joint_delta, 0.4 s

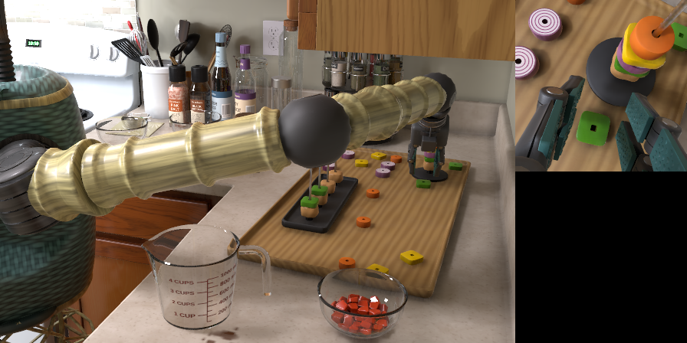R joints 110 35 68 74 120 58 -24, 969 -154 978, 28 40 -87, 82 -57 0, 43. Torso joints 521. Base. Camera 76 -1314 1490, 34 87 -36, 93 -37 0

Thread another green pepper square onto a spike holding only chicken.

R485502498504495486492500 B500500500
